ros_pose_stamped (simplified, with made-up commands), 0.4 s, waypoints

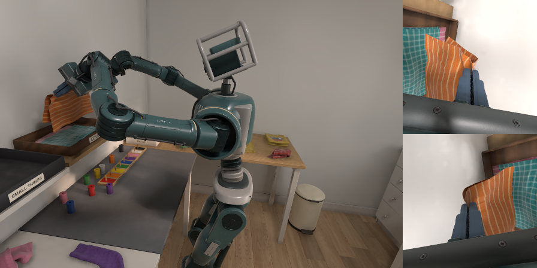R 633 -14 552, 83 1 -56, -56 1 -83, 2. L 637 170 548, 82 0 -57, 57 0 82, 2. Base. Camera 16 930 732, 10 -93 -35, -99 -13 6
right_pose: {position: {x: 0.6329, y: -0.0136, z: 0.5523}, orientation: {x: -0.624, y: 0.626, z: -0.325, w: 0.336}}
right_gripper: {position: 0.0020}
left_pose: {position: {x: 0.6366, y: 0.1696, z: 0.5482}, orientation: {x: 0.627, y: 0.626, z: 0.329, w: 0.326}}
left_gripper: {position: 0.0019}
base: {forward: 0.0000, left: 0.0000, turn_left: 0.000}

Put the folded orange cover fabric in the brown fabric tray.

right_pose: {position: {x: 0.7410, y: -0.0108, z: 0.5185}, orientation: {x: -0.623, y: 0.620, z: -0.334, w: 0.341}}
right_gripper: {position: 0.0000}
left_pose: {position: {x: 0.7448, y: 0.1715, z: 0.5157}, orientation: {x: 0.623, y: 0.622, z: 0.337, w: 0.334}}
left_gripper: {position: 0.0000}
base: {forward: -0.0001, left: -0.0001, turn_left: 0.000}
